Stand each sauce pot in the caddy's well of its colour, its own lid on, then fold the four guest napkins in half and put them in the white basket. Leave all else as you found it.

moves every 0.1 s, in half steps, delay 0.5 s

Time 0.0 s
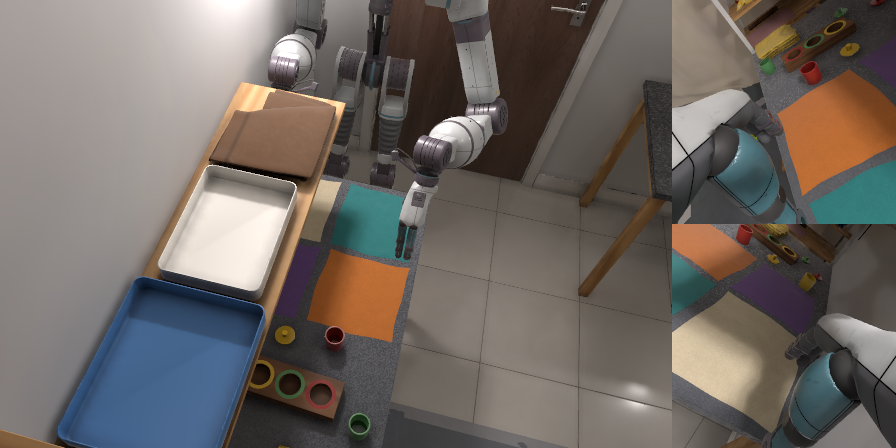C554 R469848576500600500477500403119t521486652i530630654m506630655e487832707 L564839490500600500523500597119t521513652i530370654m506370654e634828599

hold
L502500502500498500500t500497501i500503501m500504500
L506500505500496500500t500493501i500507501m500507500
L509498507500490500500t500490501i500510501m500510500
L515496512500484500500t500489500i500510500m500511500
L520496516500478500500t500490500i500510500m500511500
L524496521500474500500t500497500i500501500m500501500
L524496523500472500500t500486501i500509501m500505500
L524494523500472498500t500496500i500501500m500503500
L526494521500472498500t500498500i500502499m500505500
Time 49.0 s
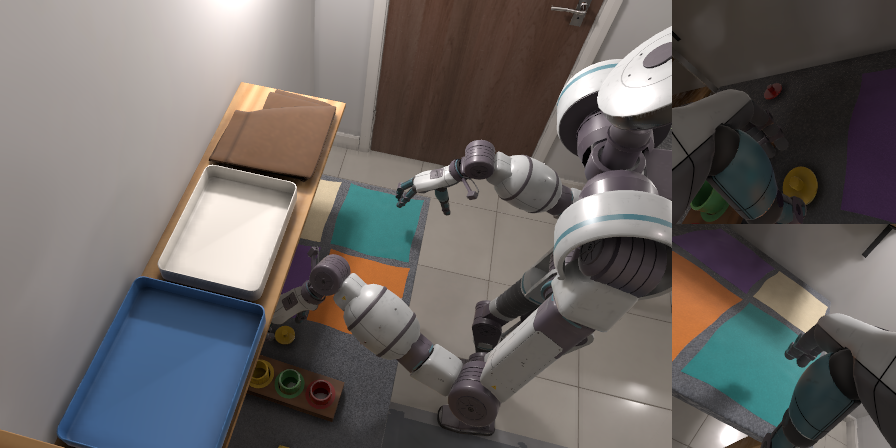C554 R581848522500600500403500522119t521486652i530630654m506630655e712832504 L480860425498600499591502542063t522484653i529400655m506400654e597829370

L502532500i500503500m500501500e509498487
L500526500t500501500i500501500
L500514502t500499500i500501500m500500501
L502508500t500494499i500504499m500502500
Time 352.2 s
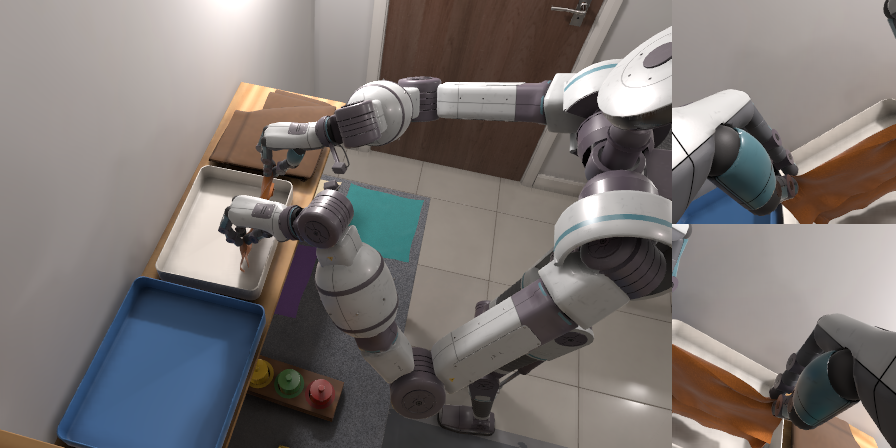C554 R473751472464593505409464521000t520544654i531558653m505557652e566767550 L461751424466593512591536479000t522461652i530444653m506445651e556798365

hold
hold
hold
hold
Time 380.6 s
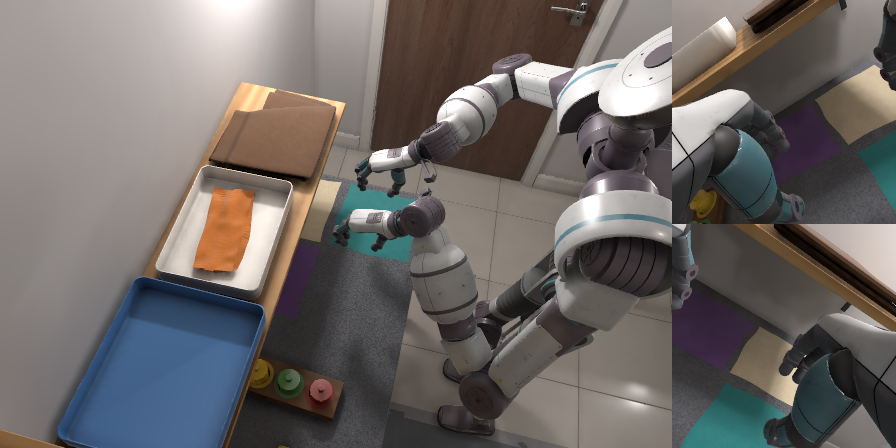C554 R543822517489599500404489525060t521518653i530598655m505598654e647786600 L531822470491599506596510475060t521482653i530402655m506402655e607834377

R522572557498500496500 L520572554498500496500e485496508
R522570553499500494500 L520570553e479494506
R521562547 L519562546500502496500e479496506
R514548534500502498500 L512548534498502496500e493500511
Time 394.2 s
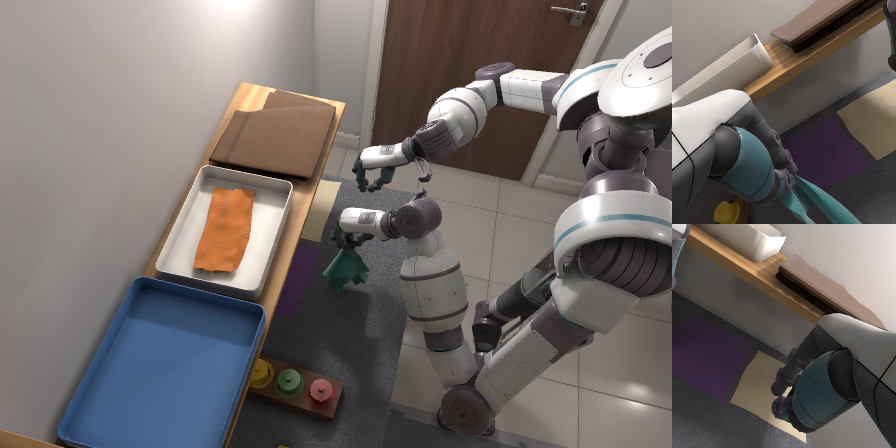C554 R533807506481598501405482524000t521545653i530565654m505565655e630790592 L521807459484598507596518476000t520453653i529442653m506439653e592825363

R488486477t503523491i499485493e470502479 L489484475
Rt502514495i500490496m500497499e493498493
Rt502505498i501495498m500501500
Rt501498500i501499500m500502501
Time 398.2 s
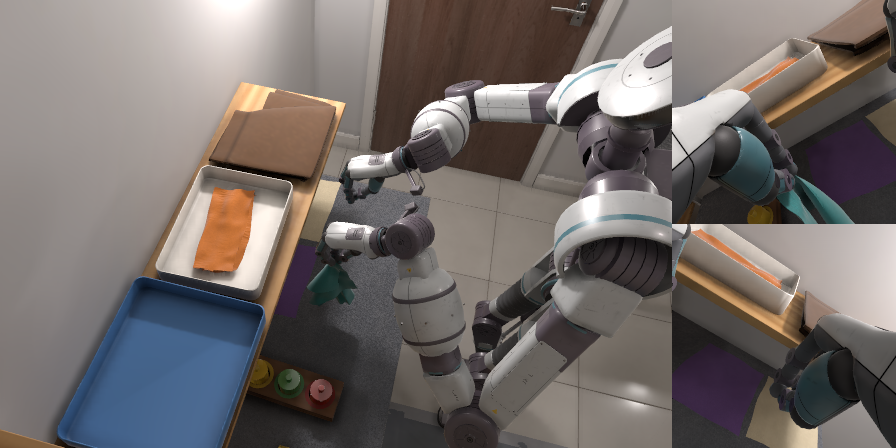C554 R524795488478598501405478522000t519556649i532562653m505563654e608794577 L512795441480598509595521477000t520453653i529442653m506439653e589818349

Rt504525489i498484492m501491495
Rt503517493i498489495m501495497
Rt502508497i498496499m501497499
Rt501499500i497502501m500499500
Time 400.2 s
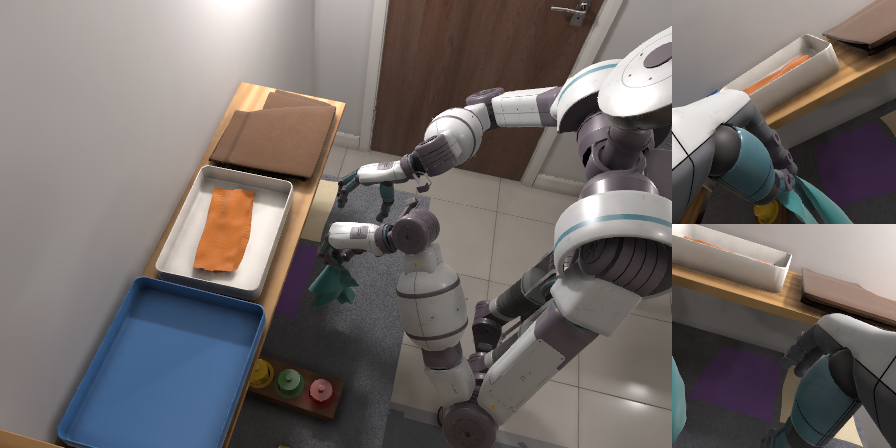C554 R530807486474593475408484535087t520504653i531611655m505611655e629803580 L513794440477597506596524488000t520453653i529442653m506439653e590820353

R520534486473512509500 L502498500500486500500
R520536484475512511500e575526480 L502500500498486500500
R520534482475512511500 L502498498498486502500
R520534480475512511500 L502498500500488502500
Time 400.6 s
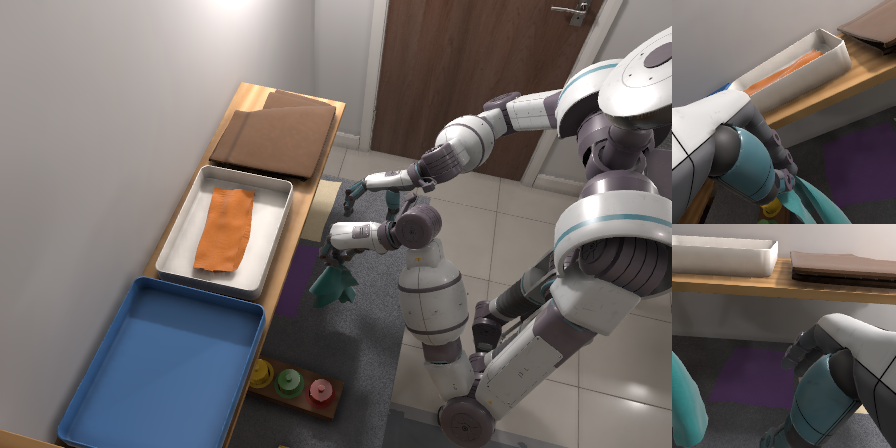C554 R534815483469585458411489544086t521505653i530611655m505611655e644808581 L513794439476597505597524498000t520453653i529442653m506439653e589821356

R520534478476514514500 L502498500500488500500
R520532478478514516500 L502498498500486500500
R521530476478514516500 L500498498500486502500
R519530474478514516500e579534424 L502500500498486500500
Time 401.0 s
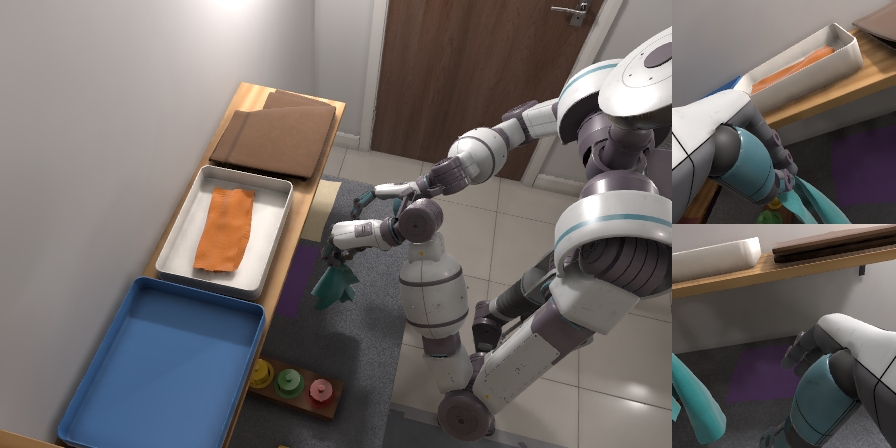C554 R538821480460573445416493553085t521506653i530611655m505611655e660814577 L514794439475597502597525507000t520453653i529442653m506439653e588822361

R517528472478516516500 L502500500498486500500
R517526472478516516500 L500498500500488500500
R517522474480514514500 L500496500500490500500e513518544
R515520477485512512500 L500498500500490500500e533532568
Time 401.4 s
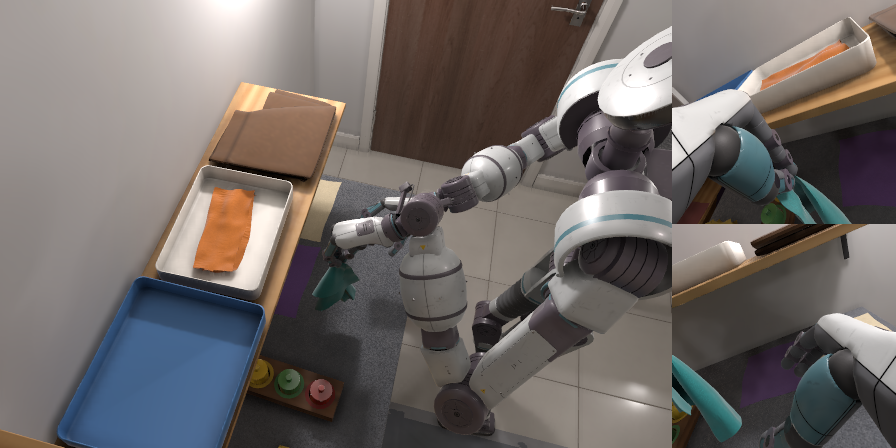C554 R542828475448559438422496562085t521505653i530611655m505611655e676821567 L514793439474597500595525516000t520453653i529442653m506439653e587823364

R510516485489510509500 L502502502498492500500e530526556
R507510491493506505500 L502502502498494500500e513512526
Le501502508
R500504498498502500500
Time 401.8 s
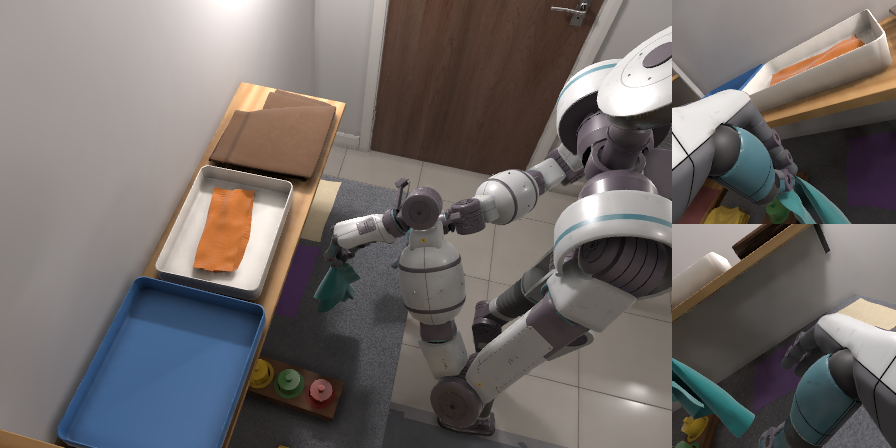C554 R545833470435542436429498571085t521505653i530611655m505611655e694828549 L514793439474597497593526526000t520453653i529442653m506439653e586823369

hold
hold
R500498500
hold
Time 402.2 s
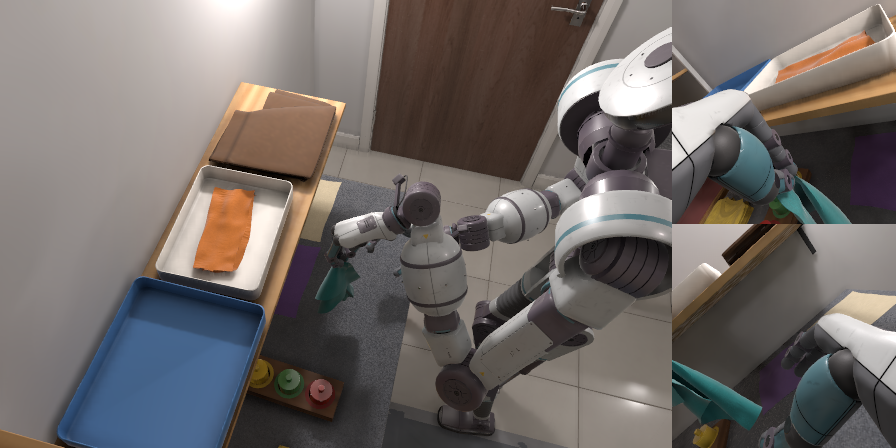C554 R548835466429532438434499575085t521505653i530611655m505611655e704830533 L515792439475597495592526531000t520453653i529442653m506439653e590828379

hold
hold
hold
hold
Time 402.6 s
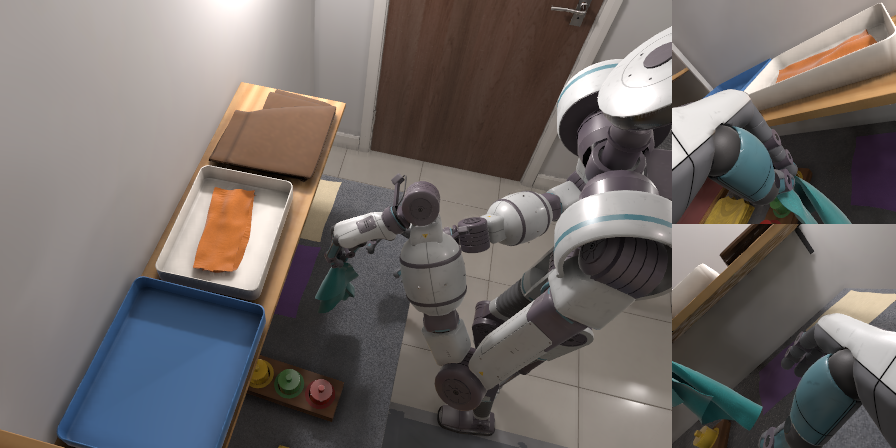C554 R548836466428531438435500576085t521505653i530611655m505611655e705830532 L515793439475597495591526531000t520453653i529442653m506439653e590828379

L498498500
hold
hold
hold
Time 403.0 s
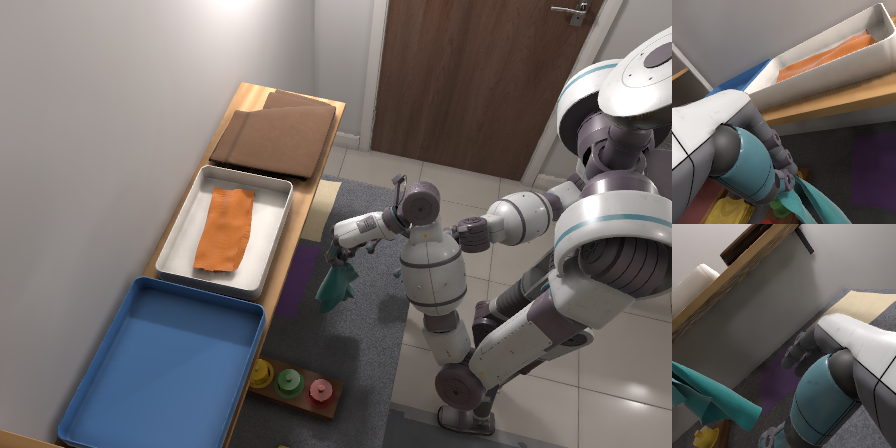C554 R548836466428531438435500576085t521505653i530611655m505611655e705830532 L515793439475597495591526531000t520453653i529442653m506439653e590828379

hold
hold
hold
hold
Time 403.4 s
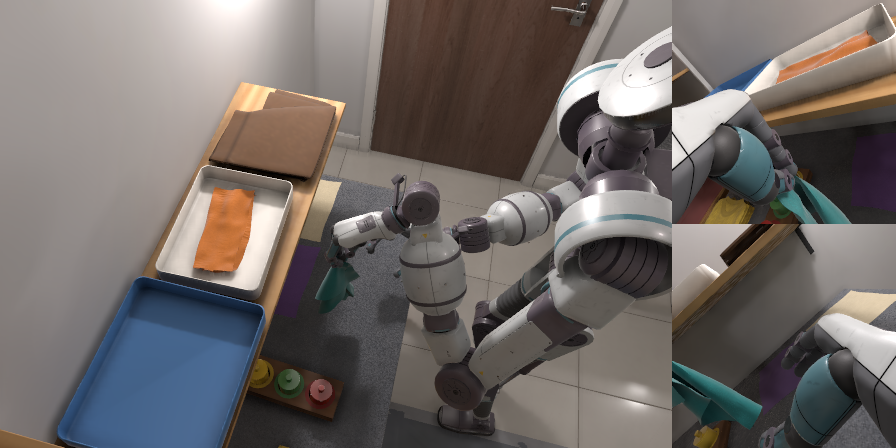C554 R548836466428531438435500576085t521505653i530611655m505611655e705830532 L514792439475597495591526531000t520453653i529442653m506439653e590828379

hold
hold
hold
hold
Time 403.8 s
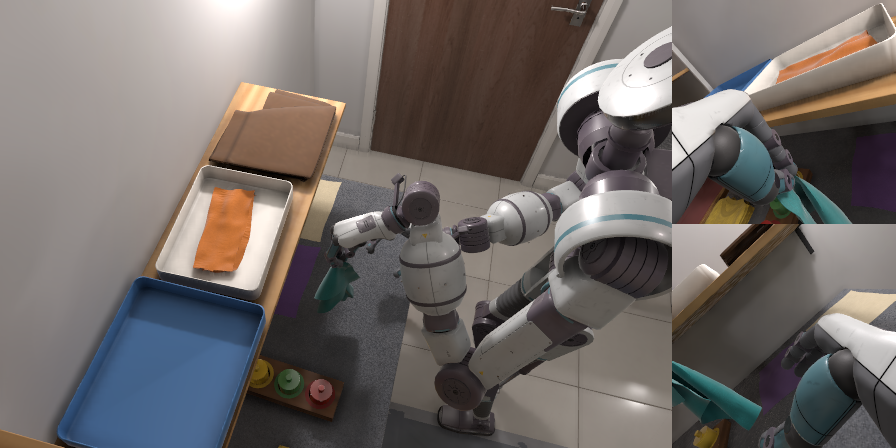C554 R548836466428531438435500576085t521505653i530611655m505611655e705830532 L514792439475597495591526531000t520453653i529442653m506439653e590828379

Re485498527
Re470494551
Re463490562
Re459490562
Re457488564
Re455486562
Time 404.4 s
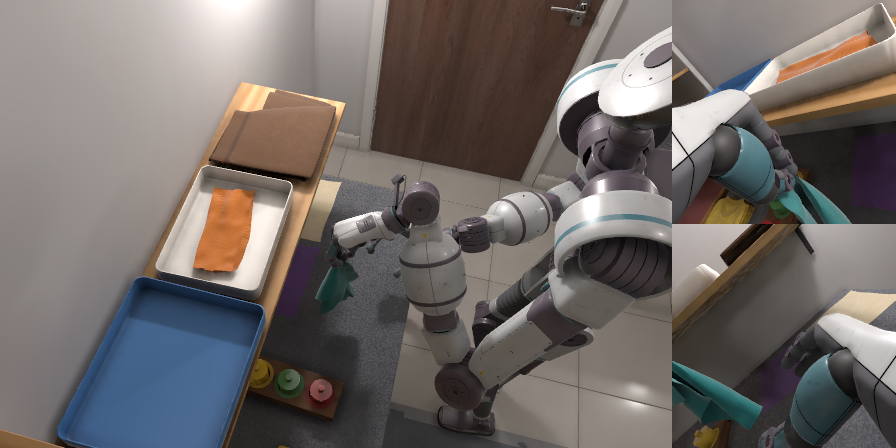C554 R548836466428531438435500576085t521505653i530611655m505611655e705830532 L514792439475597495591526531000t520453653i529442653m506439653e590828379

Re451484559
R498502500t500503500m501498499e456486550
R497502494500500500500t500506500i500497499m501495499e474498519
R493500487500504500500t500506500m500495500e487510487
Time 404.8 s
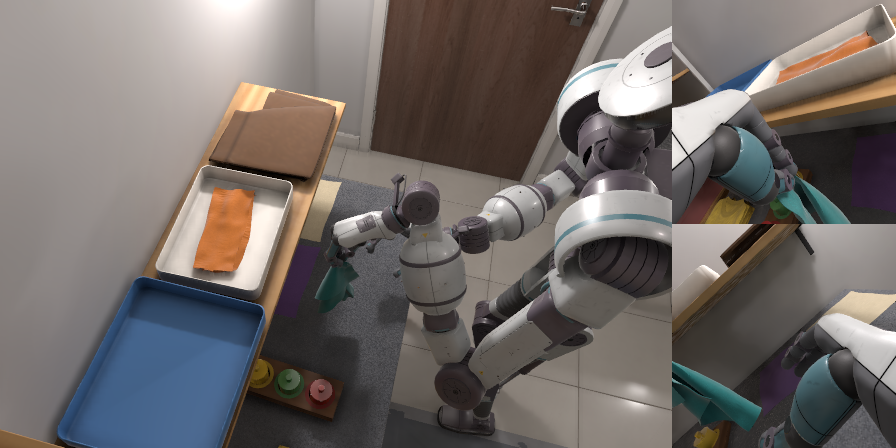C554 R548836466428531438435500576085t521505653i530611655m505611655e698829543 L514793439475597495592526531000t520453653i529442653m506439653e590828379

R491500475500510500500t500505500i500497499m500495500e493522457
R484500466500512502500i500495500
R476504459500514500500t500504500m500499500
R472506459500516500500t499500500i500498500 L500502500
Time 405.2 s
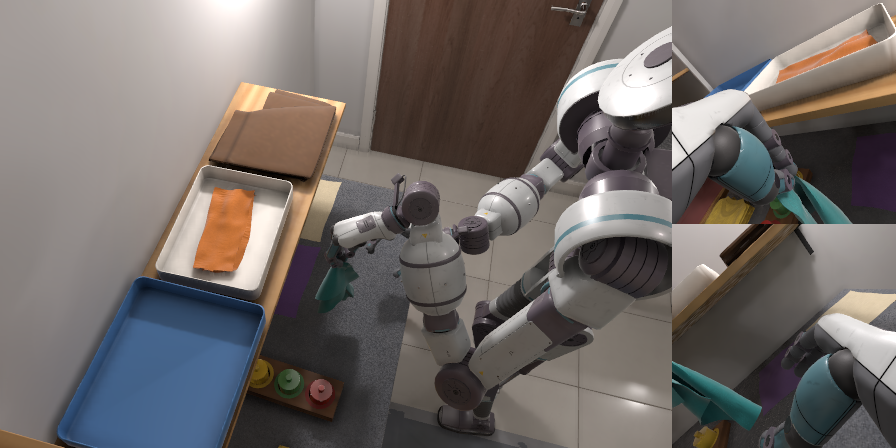C554 R547836466428531438435500576083t521507653i530610655m506610654e688826555 L514793439475597495591526531000t520453653i529442653m506439653e590828379

R468504460500514502500i500499500m500499500
R468508462500512502500t500499500e473524429
R463508466498512502500e468520438
R461508468498510502500
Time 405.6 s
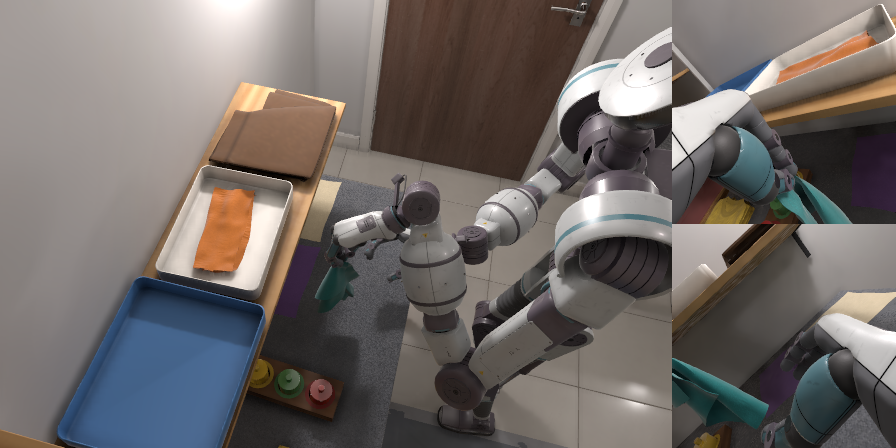C554 R545836460423530443440500580072t522512653i530605654m506604654e686830547 L514792439475597495591526531000t520453653i529442653m506439653e590828379

R459510471500508500500
R462514476500506500500
R464512482500504502500
R469512489
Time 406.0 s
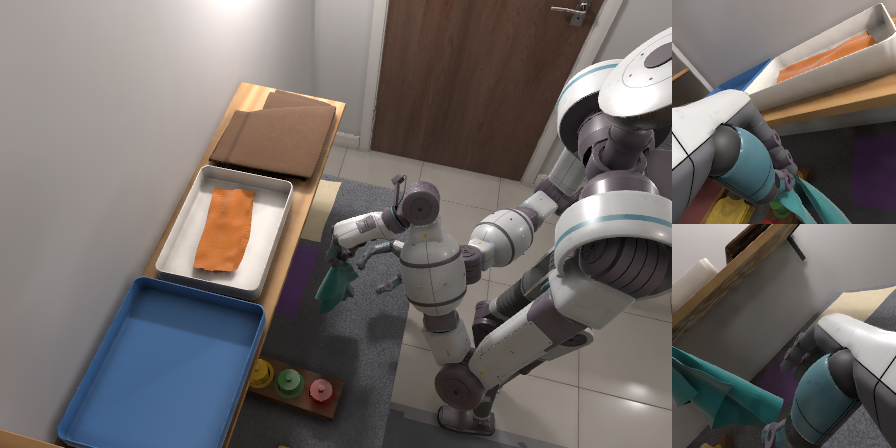C554 R538837452418529451449500586070t521513653i529603654m506604654e682836530 L514792439475597495591526531000t520453653i529442653m506439653e590828379

R479508494500502500500
R488506497e486502497
R494502499
hold
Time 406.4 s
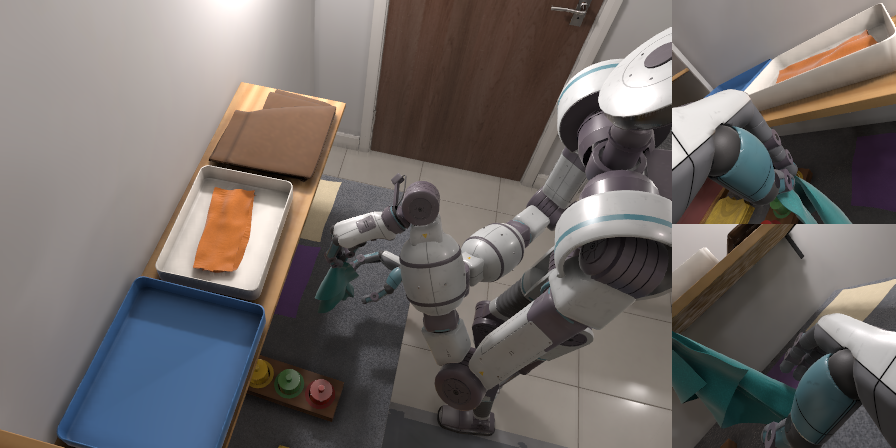C554 R529840447415528456454500589070t521513653i529603654m506604654e675839519 L514792439475597495591526531000t520453653i529442653m506439653e590828379

R500498500
hold
Rt500503500i500497500m500498500
Rt500505500i500494500m500495500
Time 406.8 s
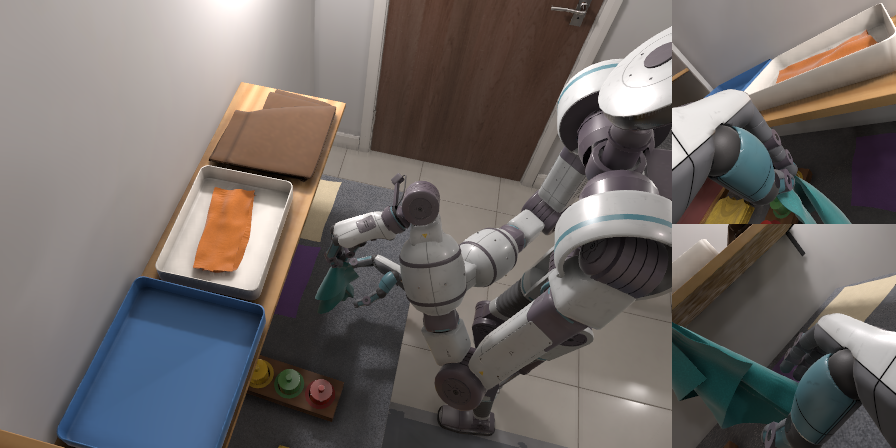C554 R525841445414528457455500589070t521513653i529603654m506604654e671840515 L514793439475597495592526531000t520453653i529442653m506439653e590828379

Rt500505500
Rt500505500i500495500m500495500
Rt500504500i500495500m500495500
Rt500504500m500495500
Rt500503500i500496500m500496500
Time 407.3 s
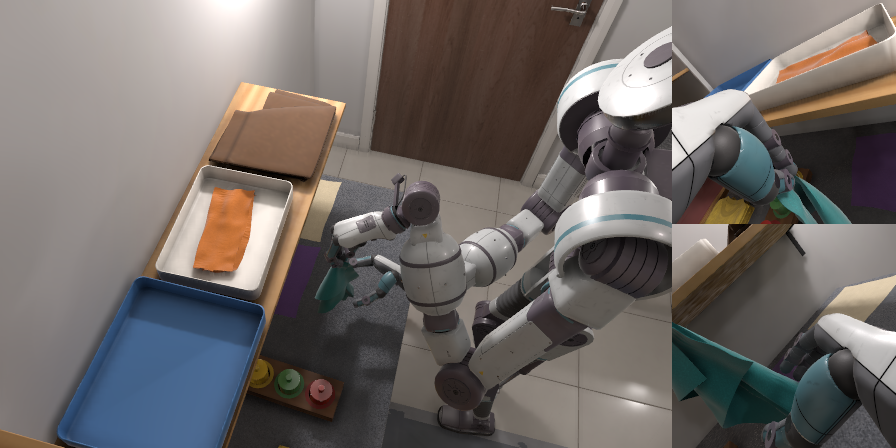C554 R525841445414528457455500589068t521514653i529602654m506603654e671840515 L514792439475597495591526531000t520453653i529442653m506439653e590828379

Rt500504500i500496500m500496500
Ri500496500m500496500
Rt500504500i500496500m500496500
Rt500504500i500496500m500496500
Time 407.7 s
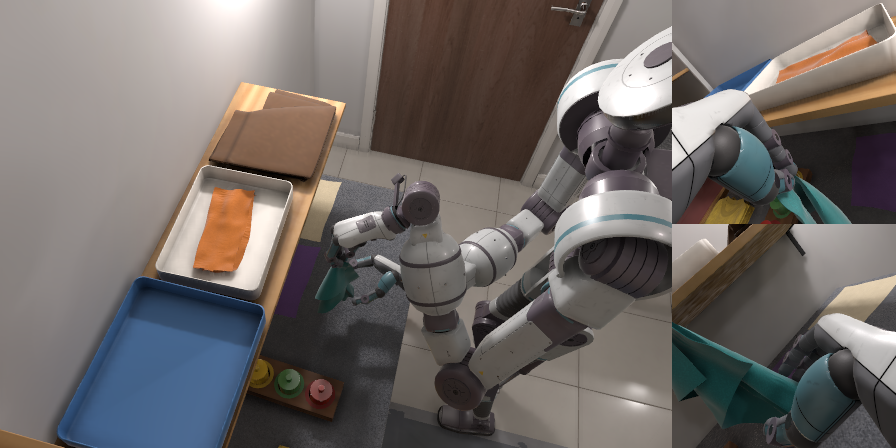C554 R525841445414528457455500589055t522520653i529595654m506596654e671840515 L514792439475597495591526531000t520453653i529442653m506439653e590828379

Rt500504500i500496500m500496500
Rt500504500i500496500m500496500
Rt500504500i501496500m500496500
Rt500504500i501496500m500496500
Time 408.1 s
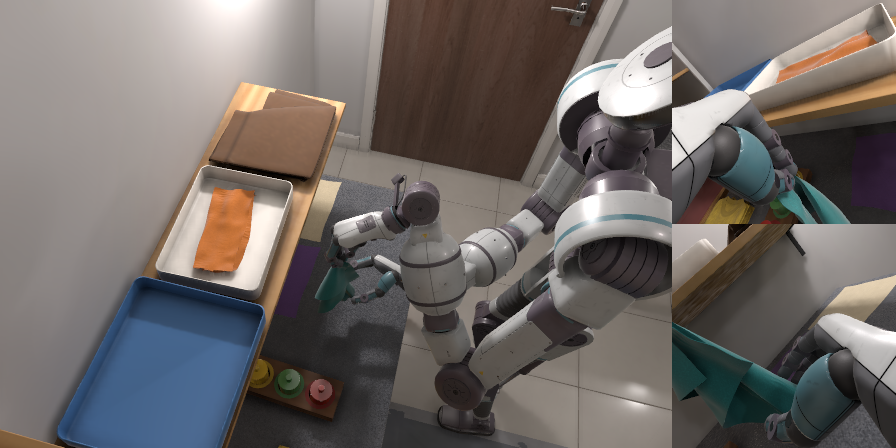C554 R525841445414528457455500589046t522524653i529590654m506591654e671840515 L514792439475597495591526531000t520453653i529442653m506439653e590828379

Rt500504500i500496500m500496500
Rt499504500i500496500m500496500
Rt499504500i500496500m500496500
Rt500504500i500496500m500496500
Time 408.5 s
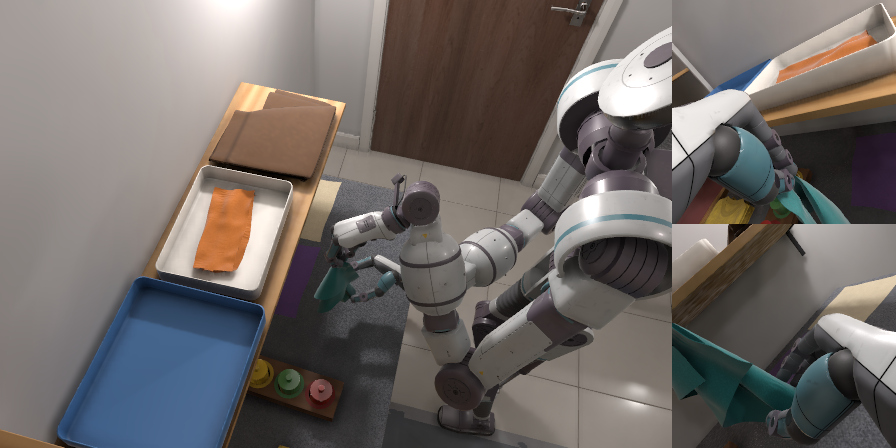C554 R525841445414528457455500589037t522528653i529585654m506586654e671840515 L514792439475597495591526531000t520453653i529442653m506439653e590828379

Rt500504500i500496500m500496500
Rt500504500i500496500m500496500
Rt500504500i500496500m500496500
Rt500504500i500496500m500496500
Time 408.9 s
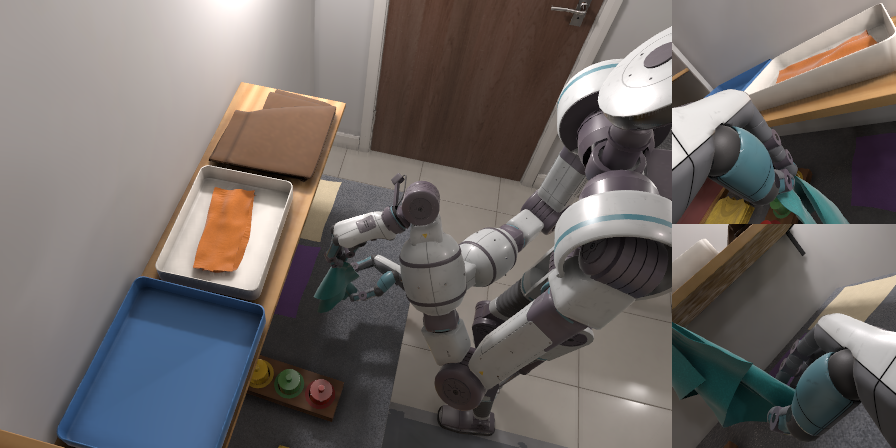C554 R525841445414528457455500589027t521533653i530580654m506581654e671840515 L514792439475597495591526531000t520453653i529442653m506439653e590828379

Rt500504500i500496500m500496500
Rt500504500i500496500m500496500
Rt500504500i500496500m500496500
Rt500504500i500495500m500496500
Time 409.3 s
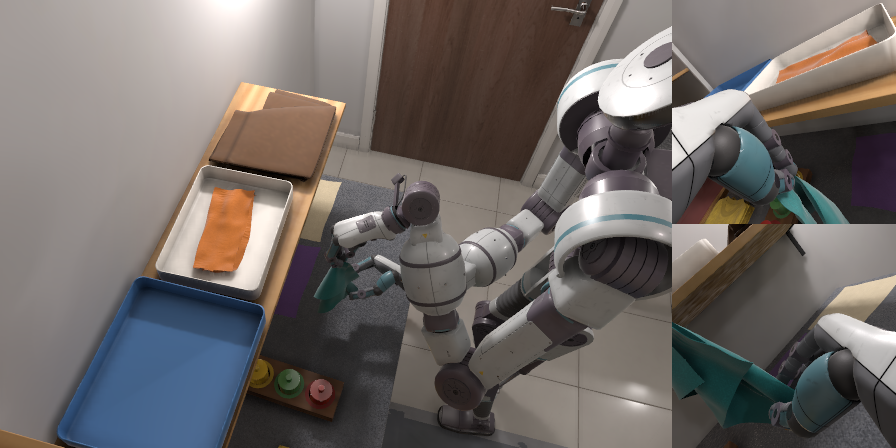C554 R525841445414528457455500589019t521537653i530576654m506576654e671840515 L514792439475597495591526531000t520453653i529442653m506439653e590828379

Rt500505500i500495500m500495500
Rt500505500i500495500m500495500
Rt500505500i500495500m500495500
Rt500506500i500494499m500495500
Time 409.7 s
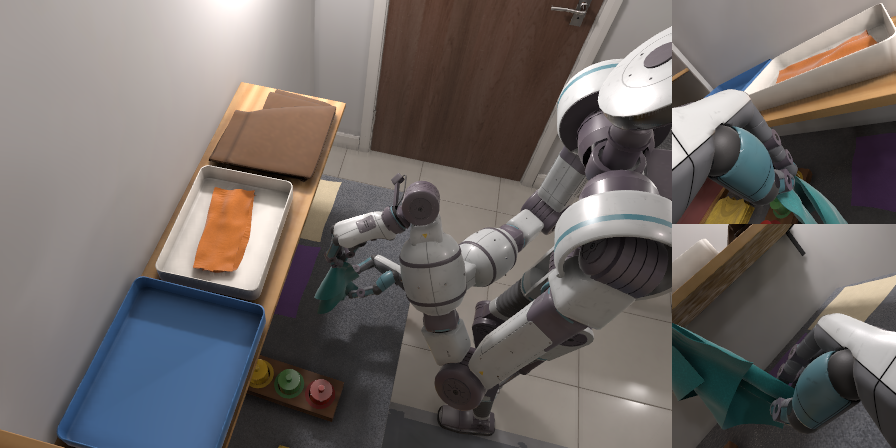C554 R525841445414528457455500589008t522542653i530570655m506571654e671840515 L514792439475597495591526531000t520453653i529442653m506439653e590828379

Rt500507500m500495500
Rt501512496i499491497m500496498
Rt502525491i498483493m500491495
Rt504535485i498476489m501488493
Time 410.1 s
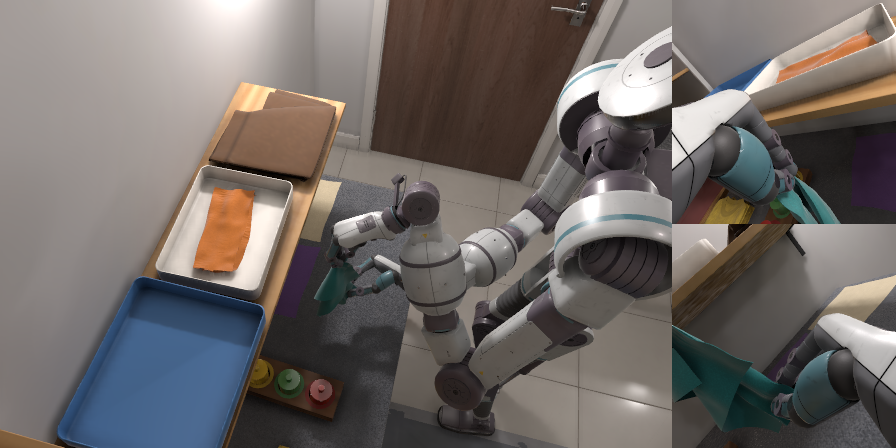C554 R525841445414528457455500589000t522546654i530566655m506566655e671840515 L514792439475597495591526531000t520453653i529442653m506439653e590828379

Rt505537485i499476489m501488494
hold
hold
hold
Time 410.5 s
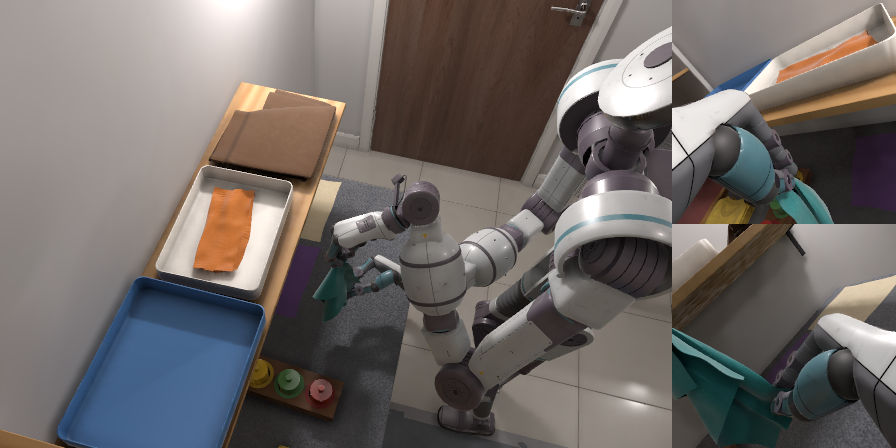C554 R525841445414528457455500589000t521546655i530564655m506564655e671840515 L514792439475597495591526531000t520453653i529442653m506439653e590828379

hold
hold
hold
hold
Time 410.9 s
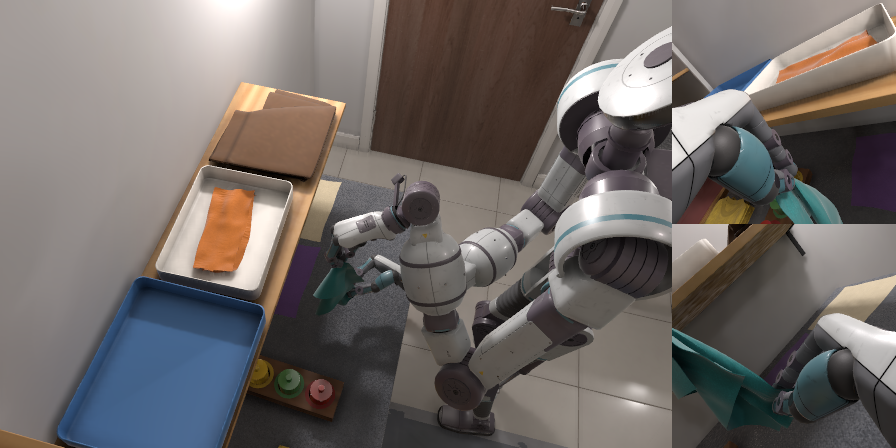C554 R525841445414528457455500589000t520548654i530564655m505563655e671840515 L514792439475597495591526531000t520453653i529442653m506439653e590828379

hold
hold
hold
hold
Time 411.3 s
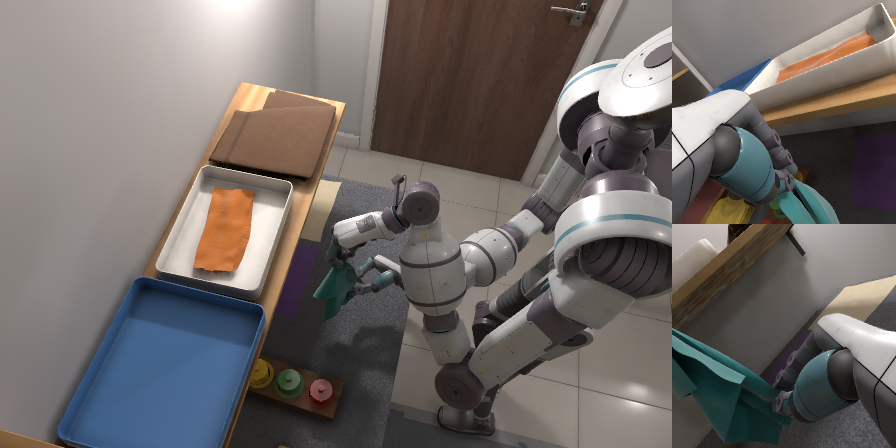C554 R525841445414528457455500589000t520548654i530564655m505563655e671840515 L514792439475597495591526531000t520453653i529442653m506439653e590828379

hold
hold
hold
hold
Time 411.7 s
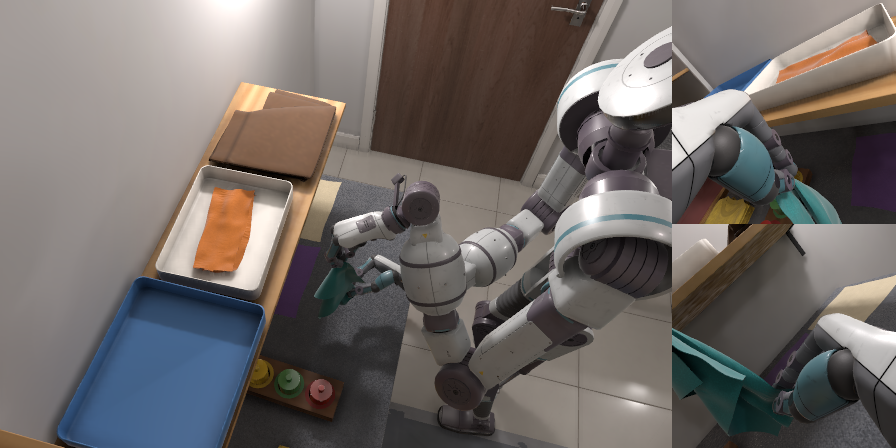C554 R525841445414528457455500589000t520548654i530564655m505563655e671840515 L514792439475597495591526531000t520453653i529442653m506439653e590828379

hold
hold
hold
hold
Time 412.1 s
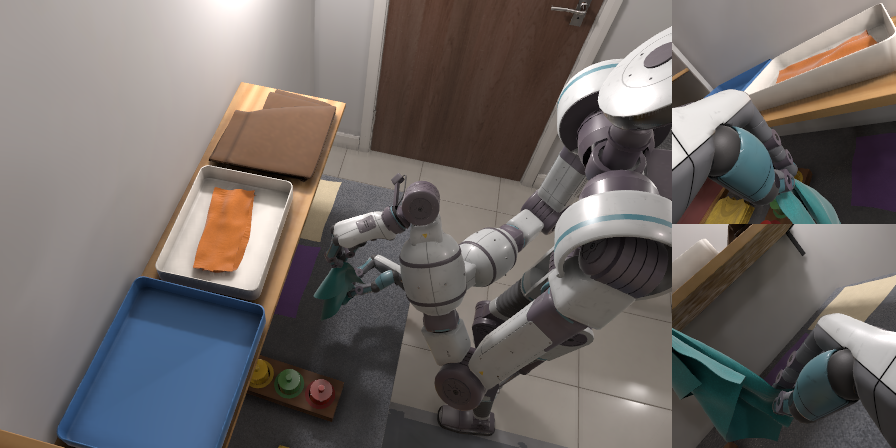C554 R525841445414528457455500589000t520548654i530564655m505563655e671840515 L514792439475597495591526531000t520453653i529442653m506439653e590828379

hold
hold
hold
hold
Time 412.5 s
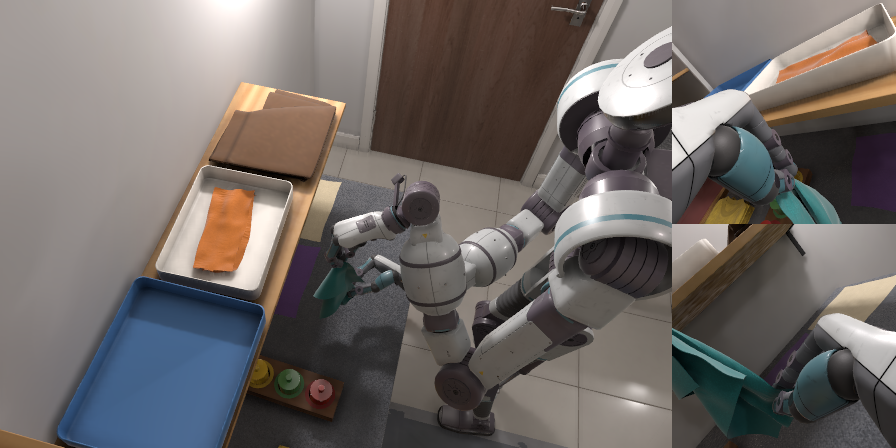C554 R525841445414528457455500589000t520548654i530564655m505563655e671840515 L514792439475597495591526531000t520453653i529442653m506439653e590828379

hold
hold
hold
hold
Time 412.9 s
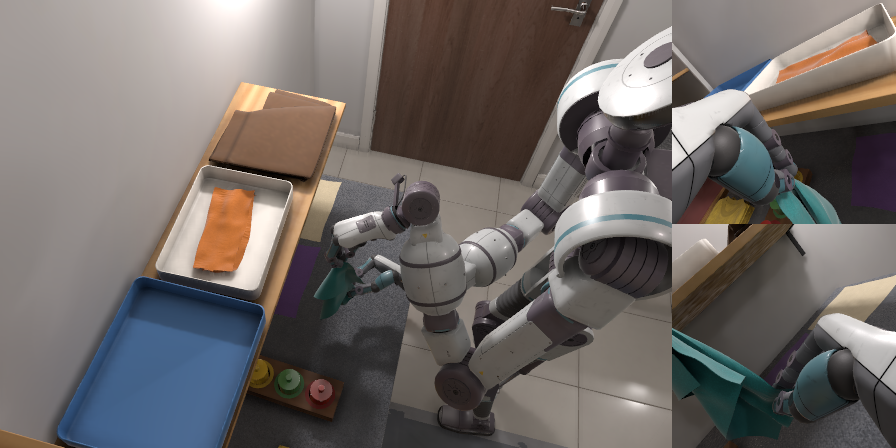C554 R525841445414528457455500589000t520548654i530564655m505563655e671840515 L514792439475597495591526531000t520453653i529442653m506439653e590828379

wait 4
R502498502500498498500 Le509506509
R505498507502496496500 L500502500500502500500e517512514
R509494513505492492500 L500506500500506500500e523514513
R512494517507488489500 L500510500500508498500e525514509
R514490524509484487500 L500508498500510500500e520508498
R515490526512482485500 L500510498500512500500
R513492528514482485500 L500516498500512498500
R509488529514482485500 L500512498500512498500
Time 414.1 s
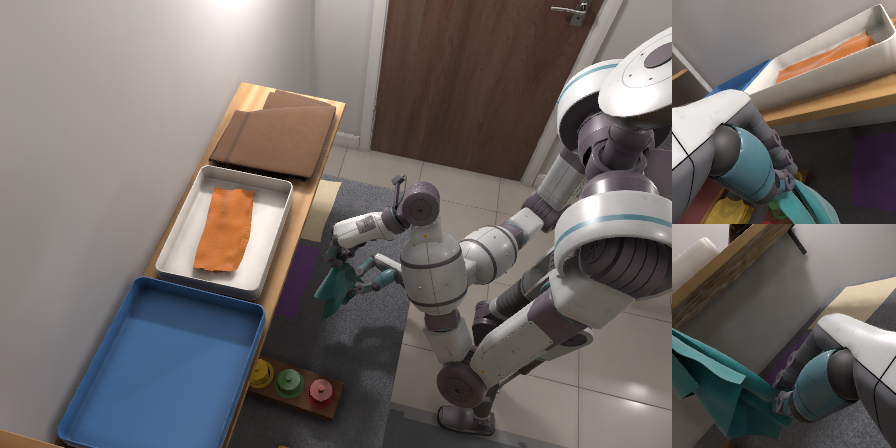C554 R525841446416530455453499588000t520548654i530564655m505563655e671840517 L514793439475597496592526530000t520453653i529442653m506439653e592829381

R509490531514482485500 L498512498502512498500
R509490531513482487500e471472579 L500514498502510498500
R507490531513482487500t506535485 L500514498500510500500
R507490531515482488500 L500514498500512500500
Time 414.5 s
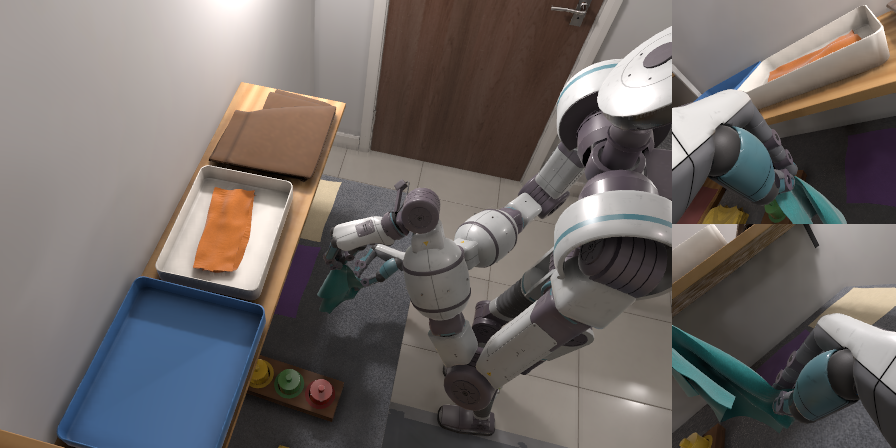C554 R529840451425542449443498582000t519548654i530564655m505563655e670838528 L514795438475597498594525523000t520453653i529442653m506439653e596831381

R507490529515482488500 L500516498502512498500
R505488529517482488500 L502516496502510498500
R501486528517482488500 L500514496502510500500
R501486530519484488500 L500514498500510500500
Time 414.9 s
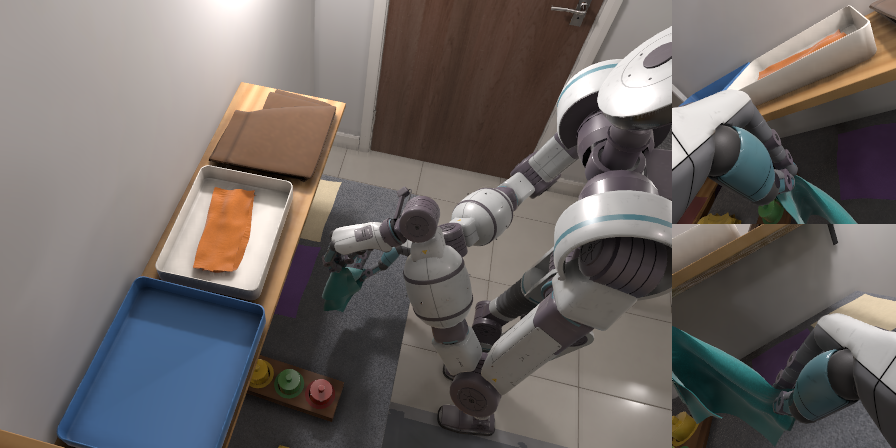C554 R531838457437554445433496574000t519548654i530564655m505563655e665833544 L514798438476597500596523515000t520453653i529442653m506439653e599832377

R499486530519486488500e458460554 L500518498500510498500
R499484528519486490500e456460550 L500516498502510498500
R495482528519484490500 L500516498502510498500
R495484528521486488500 L500518498500510496500
